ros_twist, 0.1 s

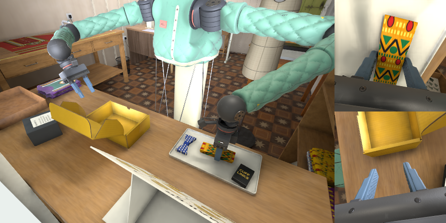R 730 -15 988, -9 46 -88, 98 19 0, 50. L 547 591 867, 0 0 -100, -97 -24 0, 52. Base. Camera 1024 727 1390, -62 -52 -59, -65 76 0

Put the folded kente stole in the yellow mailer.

right_twist: {linear: {x: 0.000, y: 0.000, z: 0.000}, angular: {x: 0.00, y: 0.00, z: 0.00}}
right_gripper: {position: 0.050}
left_twist: {linear: {x: 0.011, y: -0.016, z: 0.108}, angular: {x: 0.00, y: 0.00, z: 0.00}}
left_gripper: {position: 0.042}
cmd_vel: {linear: {x: 0.000, y: 0.000}, angular: {z: 0.00}}
